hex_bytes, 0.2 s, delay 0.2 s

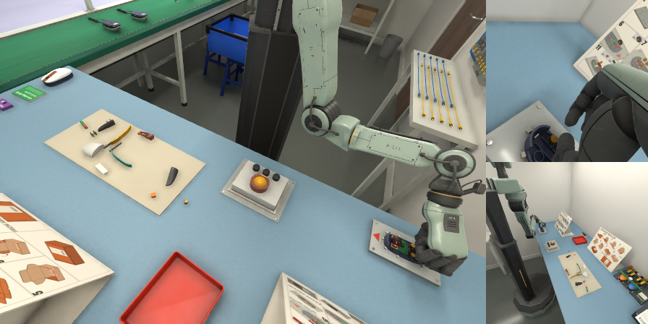R 553 572 195, 4 99 -10, -15 -9 -98, 3, tips 22 40 129, 24 71 130, 8 53 84, -13 49 75. Base. Camera 621, 9 76 64, 99 -11 0

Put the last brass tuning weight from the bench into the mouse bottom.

7F48057EC7FF7FF80EFA180080080080281780180080780C800806812800800800
